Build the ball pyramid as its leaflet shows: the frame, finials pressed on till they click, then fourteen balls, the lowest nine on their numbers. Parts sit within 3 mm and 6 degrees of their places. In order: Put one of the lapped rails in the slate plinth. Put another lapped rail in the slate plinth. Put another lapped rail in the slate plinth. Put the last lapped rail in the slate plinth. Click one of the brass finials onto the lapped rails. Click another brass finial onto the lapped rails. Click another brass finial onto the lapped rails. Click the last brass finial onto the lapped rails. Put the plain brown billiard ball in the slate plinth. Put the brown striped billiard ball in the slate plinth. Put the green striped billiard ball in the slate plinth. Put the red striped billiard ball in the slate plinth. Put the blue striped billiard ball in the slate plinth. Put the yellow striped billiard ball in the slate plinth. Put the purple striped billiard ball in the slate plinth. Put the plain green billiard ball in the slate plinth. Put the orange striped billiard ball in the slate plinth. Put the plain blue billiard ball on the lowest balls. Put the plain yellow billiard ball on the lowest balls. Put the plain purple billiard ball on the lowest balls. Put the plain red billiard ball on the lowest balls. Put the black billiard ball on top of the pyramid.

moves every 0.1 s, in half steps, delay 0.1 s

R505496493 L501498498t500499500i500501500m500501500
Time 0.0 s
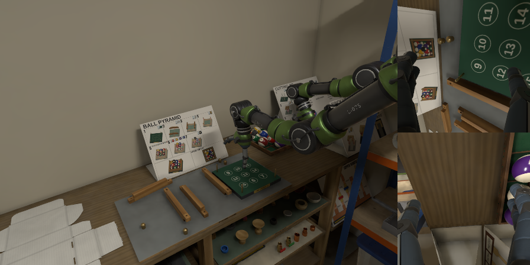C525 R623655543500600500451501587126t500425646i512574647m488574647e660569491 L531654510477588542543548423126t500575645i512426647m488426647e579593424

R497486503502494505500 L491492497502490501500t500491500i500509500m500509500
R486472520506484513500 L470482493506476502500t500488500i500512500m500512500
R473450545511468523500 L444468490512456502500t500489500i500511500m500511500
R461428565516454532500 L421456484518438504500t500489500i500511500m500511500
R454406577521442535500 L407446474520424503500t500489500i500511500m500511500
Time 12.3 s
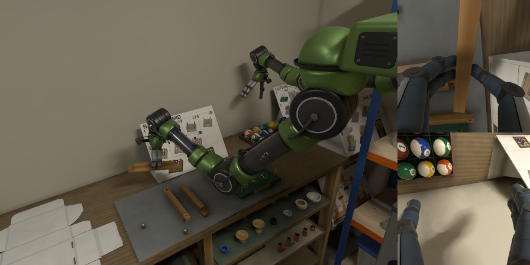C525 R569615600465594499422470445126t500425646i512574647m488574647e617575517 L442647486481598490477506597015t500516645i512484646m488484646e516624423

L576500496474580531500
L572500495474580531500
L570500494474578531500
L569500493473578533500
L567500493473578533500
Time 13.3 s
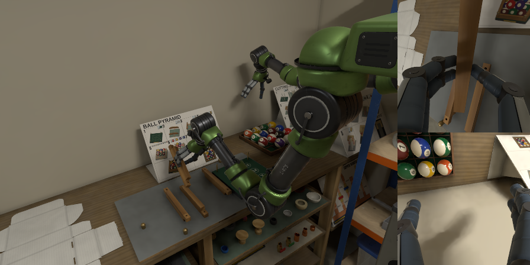C525 R569615600465594499422470445126t500425646i512574647m488574647e617575517 L470647485431571513567555550015t500516645i512484646m488484646e542641412

L554500492475580533500
L551500493475580533500
L550500493475580533500
L550500493475578533500
L548500492473578533500
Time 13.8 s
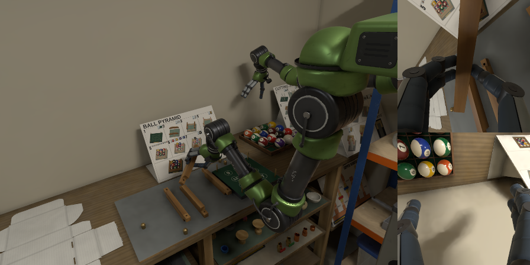C525 R569615600465594499422470445126t500425646i512574647m488574647e617575517 L482647484432559544563577495015t500516645i512484646m488484646e552646402

L546500491474580531500
L546498491474580531500
L545498493474580531500
L545498493474580531500
L547498494474580531500
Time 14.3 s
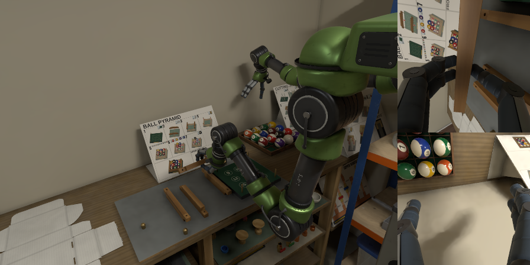C525 R569615600465594499422470445126t500425646i512574647m488574647e617575517 L492647484453556569525583450015t500516645i512484646m488484646e557648395

L547498494474580531500
L547498494474580531500
L546496496474580529500
L548496497474580529500
L550496497474580529500
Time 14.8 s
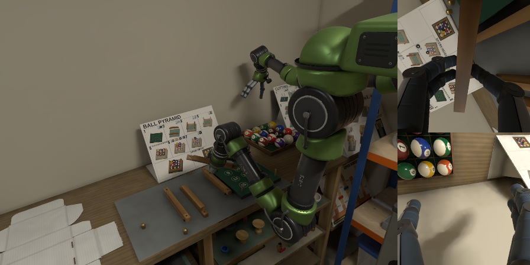C525 R569615600465594499422470445126t500425646i512574647m488574647e617575517 L503647483485563576470570436015t500516645i512484646m488484646e558648393

L553498496474580531500
L553496496474582531500
L555496497474582531500
L556496497476582530500
L558496498476580530500
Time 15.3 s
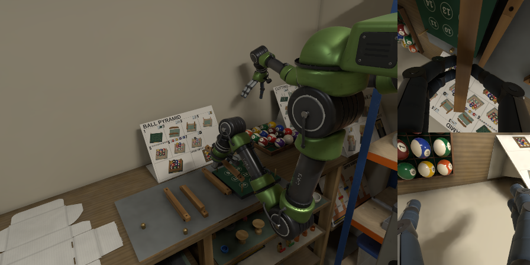C525 R569615600465594499422470445126t500425646i512574647m488574647e617575517 L515647482513578561421546459015t500516645i512484646m488484646e558648396

L560496499476580530500
L563496498476582530500
L565496498478582530500
L566496499481582529500
L569498498481582529500
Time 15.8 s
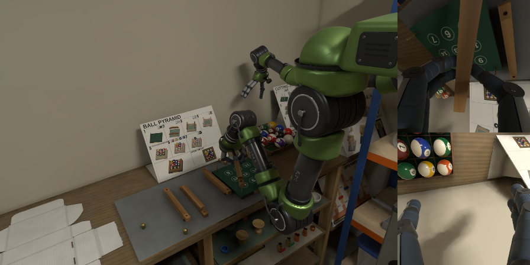C525 R569615600465594499422470445126t500425646i512574647m488574647e617575517 L528647482524590536403524504015t500516645i512484646m488484646e558647399

L569498498481582529500
L572498497481582529500t500486495
L573496497483584528500
L573502497484582526500
L565524496487574525500
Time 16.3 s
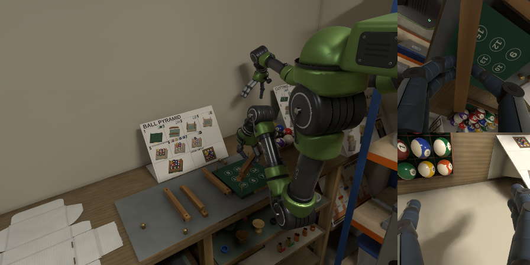C525 R569615600465594499422470445126t500425646i512574647m488574647e617575517 L545647481514599506425507565015t500516645i512484646m488484646e562647402

L555550497488560521500
L534566495493538512500
L517564495
L504544495
hold
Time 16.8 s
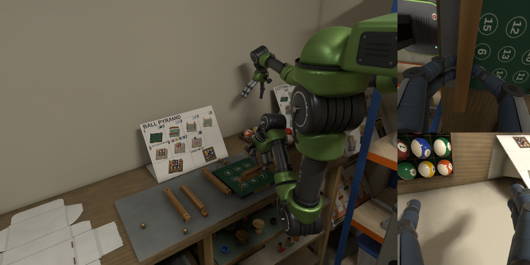C525 R569615600465594499422470445126t500425646i512574647m488574647e617575517 L553658481502600496451505587015t500516645i512484646m488484646e565648396

hold
L500500500500500500500
hold
L501498498
Lt500487495
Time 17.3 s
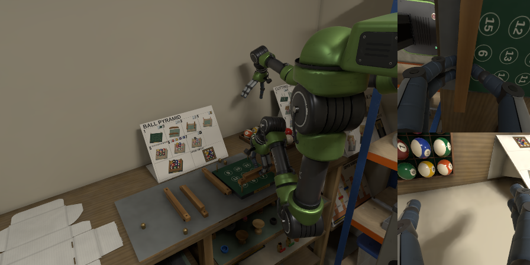C525 R569615600465594499422470445126t500425646i512574647m488574647e617575517 L553660481503600496451505587015t500516645i512484646m488484646e565648394

hold
hold
hold
L498498499
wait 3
L503504499501500503500
L503510499
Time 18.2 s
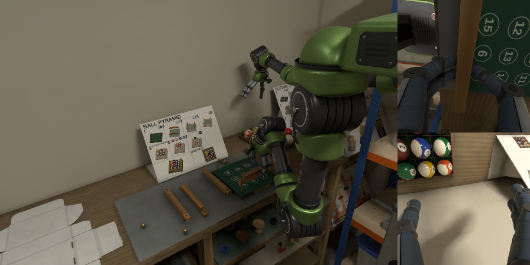C525 R569615600465594499422470445126t500425646i512574647m488574647e617575517 L553660481503600496451505587015t500516645i512484646m488484646e565648394

L503512499501500503500
L501508498
L501506498
L499506497
L501506498
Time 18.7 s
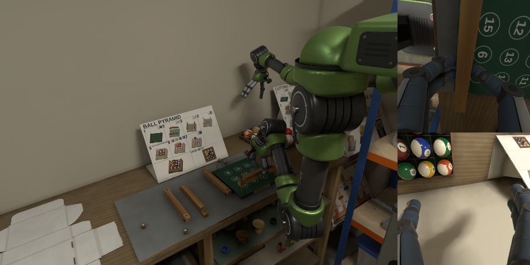C525 R569615600465594499422470445126t500425646i512574647m488574647e617575517 L553662481501600496451504587015t500516645i512484646m488484646e565648393

L503506499
hold
hold
hold
L501502496
L501508496
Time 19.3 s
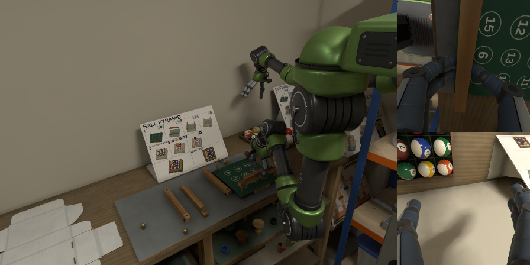C525 R569615600465594499422470445126t500425646i512574647m488574647e617575517 L554663481501600496451504587015t500516645i512484646m488484646e565648392

L501522496
L499538497
L499548497
L501546496
L501532496
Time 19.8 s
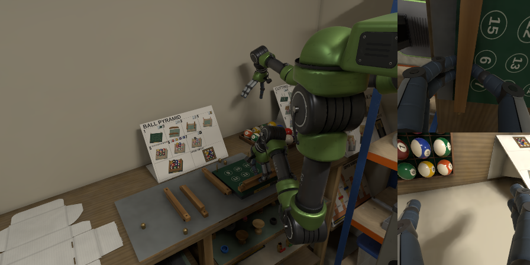C525 R569615600465594499422470445126t500425646i512574647m488574647e617575517 L553670481501600496451504587015t500516645i512484646m488484646e565649389

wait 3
L501500498t500493498i500507498m500507498
Lt500499500i500501500m500501500
Lt500502500i500498500m500499500
L501494498t500503500i500497500m500497500
L501470498t500504500i500496500m500496500
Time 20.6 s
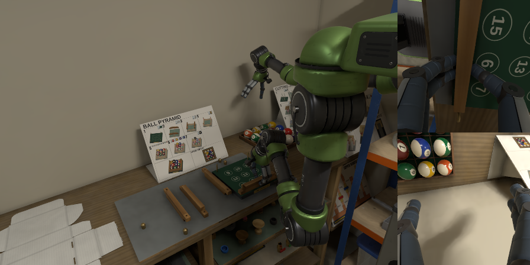C525 R569615600465594499422470445126t500425646i512574647m488574647e617575517 L554673481501600497450504587017t500517645i512483647m488483647e565649387

L494442498500498500500t500508500i500493500m500492500
L471424491503482497500t500515500i500486500m500486500
L439422486504464495500
L404444477507442494500
L382470473509430493500
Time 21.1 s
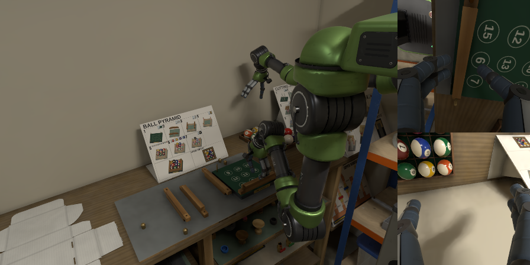C525 R569615600465594499422470445126t500425646i512574647m488574647e617575517 L549662480503600498443503582043t500531646i512471647m488471647e564648392

L371492469511422493500
L367498468513418494500
L365500467511418498500
L367500468513418499500
L367500468513418500500
